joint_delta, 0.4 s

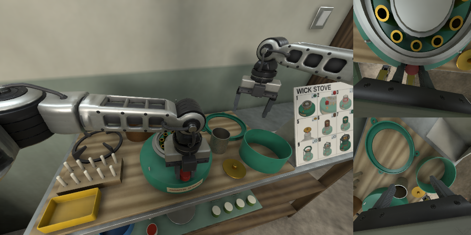R joints 107 55 -101 79 -81 94 -120, 502 -356 183, 0 0 -100, -59 -81 0, 90. L joints 93 1 -97 95 -88 83 -89, 351 -77 84, 0 0 -100, -3 -100 0, 33. Torso joints 382. Base. Camera 127 -15 452, 81 -14 -58, -17 -99 0

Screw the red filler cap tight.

R500500500500500500500500 L495503504503494503236515 B500500500
